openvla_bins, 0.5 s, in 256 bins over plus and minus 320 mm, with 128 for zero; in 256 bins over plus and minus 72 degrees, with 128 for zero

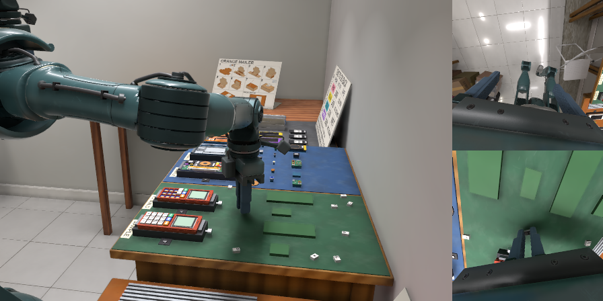R 38 120 851, 0 94 34, 32 32 -89, 12. L -560 -211 1042, 0 94 34, 88 16 -44, 110. Base. Camera 428, 0 -94 -34

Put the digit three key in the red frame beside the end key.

113 114 127 128 65 106 23 128 128 128 128 128 128 255 128 128 128
